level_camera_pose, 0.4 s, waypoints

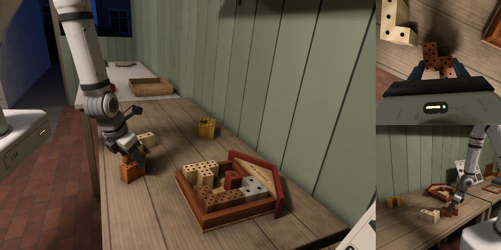R -164 404 631, 25 92 30, 78 0 -63, 71. Camera 459, 2 40 92, 100 -4 0
R459601408525592530578500437071

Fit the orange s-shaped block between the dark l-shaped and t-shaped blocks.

R459598408525592530578500437061
